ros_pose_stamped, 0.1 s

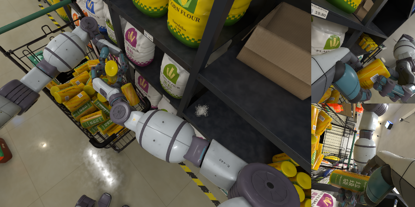R 675 146 1090, 92 31 -25, -25 94 25, 50, tips 21 23 153, 30 93 154, 6 94 155. L 699 163 1052, -83 -41 -37, -49 86 14, 49, tips 22 -20 153, 29 -91 154, 5 -90 155. Base. Camera 349 -226 1675, 42 19 -89, 44 -90 2
right_pose: {position: {x: 0.6746, y: 0.1462, z: 1.0904}, orientation: {x: -0.026, y: 0.791, z: 0.176, w: 0.585}}
right_gripper: {position: 0.0504}
right_thumb: {thumb_x: 0.0213, thumb_y: 0.0226, thumb_z: 0.1531}
right_index: {index_x: 0.0301, index_y: 0.0927, index_z: 0.1544}
right_middle: {middle_x: 0.0057, middle_y: 0.0940, middle_z: 0.1545}
left_pose: {position: {x: 0.6988, y: 0.1626, z: 1.0520}, orientation: {x: 0.248, y: -0.791, z: 0.085, w: 0.553}}
left_gripper: {position: 0.0495}
left_thumb: {thumb_x: 0.0220, thumb_y: -0.0204, thumb_z: 0.1532}
left_index: {index_x: 0.0289, index_y: -0.0905, index_z: 0.1541}
left_middle: {middle_x: 0.0054, middle_y: -0.0901, middle_z: 0.1545}
base: {forward: 0.0000, left: 0.0000, turn_left: 0.000}

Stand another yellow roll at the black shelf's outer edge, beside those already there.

right_pose: {position: {x: 0.6743, y: 0.1462, z: 1.0907}, orientation: {x: -0.026, y: 0.791, z: 0.176, w: 0.585}}
right_gripper: {position: 0.0338}
right_thumb: {thumb_x: 0.0234, thumb_y: 0.0456, thumb_z: 0.1483}
right_index: {index_x: 0.0291, index_y: 0.0777, index_z: 0.1516}
right_middle: {middle_x: 0.0057, middle_y: 0.0840, middle_z: 0.1527}
left_pose: {position: {x: 0.6988, y: 0.1626, z: 1.0520}, orientation: {x: 0.248, y: -0.791, z: 0.086, w: 0.553}}
left_gripper: {position: 0.0341}
left_thumb: {thumb_x: 0.0221, thumb_y: -0.0308, thumb_z: 0.1517}
left_index: {index_x: 0.0289, index_y: -0.0830, index_z: 0.1526}
left_middle: {middle_x: 0.0059, middle_y: -0.0859, middle_z: 0.1530}
base: {forward: 0.0000, left: 0.0001, turn_left: 0.000}
